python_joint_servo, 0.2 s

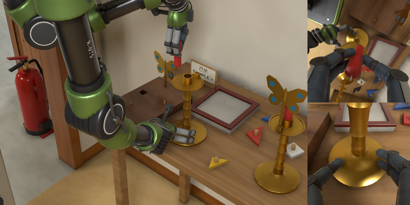R joints -13 1 49 100 -31 -12, 536 -84 791, 84 2 -55, 9 -99 9, 61, tips 0 -38 145, 12 40 147, -12 42 147. L joints -32 22 86 -28 -84 -132, 571 -35 1054, -5 -2 -100, 95 32 -6, 10, tips 0 13 143, 12 -14 145, -12 -15 145. Torso joints 801. Base. Camera -368 -902 1823, 55 58 -60, 71 -70 -2
right.servo_j([-0.221, 0.020, 0.850, 1.750, -0.544, -0.212])
right.gripper.move(0.061)
right.move_thumb(0.000, -0.038, 0.145)
right.move_index(0.012, 0.040, 0.147)
right.move_middle(-0.012, 0.042, 0.147)
left.servo_j([-0.561, 0.391, 1.492, -0.487, -1.457, -2.307])
left.gripper.move(0.010)
left.move_thumb(0.000, 0.013, 0.143)
left.move_index(0.012, -0.014, 0.145)
left.move_middle(-0.012, -0.015, 0.145)
torso.move(0.801)
base.move(0.000, 0.000, 0.000)

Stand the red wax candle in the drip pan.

right.servo_j([-0.221, 0.034, 0.818, 1.759, -0.543, -0.224])
right.gripper.move(0.063)
right.move_thumb(0.000, -0.041, 0.146)
right.move_middle(-0.012, 0.039, 0.147)
left.servo_j([-0.633, 0.444, 1.405, -0.513, -1.463, -2.230])
left.gripper.move(0.000)
left.move_thumb(0.000, -0.011, 0.130)
left.move_index(0.012, 0.006, 0.136)
left.move_middle(-0.012, 0.006, 0.136)
